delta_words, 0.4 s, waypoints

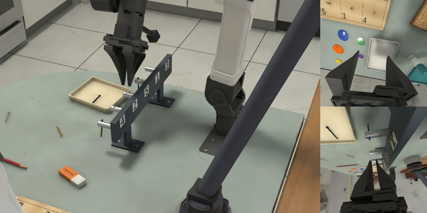R -79 627 989, -17 83 -53, 95 0 -31, 12. L -416 617 555, 6 100 7, -41 9 -91, 75. Camera 727, -1 58 82, 100 1 0

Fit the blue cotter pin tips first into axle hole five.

R right 23 down 3 away 58 tipaway 8 cw 5 tipright 4 L right 0
